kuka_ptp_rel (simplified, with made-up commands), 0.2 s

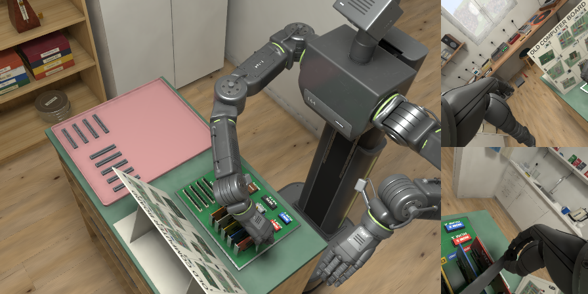R joints 86 -3 -96 54 122 -65 -61, 502 149 118, -4 -4 -100, -35 94 -2, 19, tips 12 23 105, 20 55 106, 5 55 105, -8 35 50, -18 34 45. L joints 144 74 -123 107 90 -73 32, 500 365 340, 0 0 -100, -100 0 0, 81, tips 13 10 103, 18 -89 104, 3 -90 105, -11 -90 102, -24 -88 86. Torso joints 757. Base. Camera 970 502 1202, -41 -48 -78, -79 61 4

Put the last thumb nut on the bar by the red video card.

R: PTP_REL {A1 -0.53, A2 -0.08, A3 -0.15, A4 -0.17, A5 -0.23, A6 0.31, A7 -0.27}
R: GRIP(3.6)
R: SET_thumb({thumb_x 0.1, thumb_y 7.5, thumb_z -1.8})
R: SET_index({index_x -1.1, index_y -3.6, index_z -0.9})
R: SET_middle({middle_x 0.1, middle_y -2.7, middle_z -0.3})
